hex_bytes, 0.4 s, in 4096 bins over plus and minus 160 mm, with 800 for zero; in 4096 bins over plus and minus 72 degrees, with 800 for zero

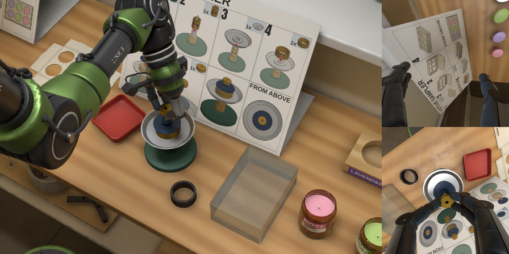R -94 1000 796, -6 99 9, -54 -10 83, 16, tips 0 -16 144, 12 17 146, -12 17 146. L -545 874 1200, 8 89 44, -79 33 -51, 126, tips 0 75 145, 12 -74 147, -12 -74 147. Base. Camera 1154, -4 80 60, 100 4 0

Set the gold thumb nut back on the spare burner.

7FA7F0868800800800FEC80080D7FA8007EC7F48007F27F9800800800800800800000800800800800800800800800800800800800
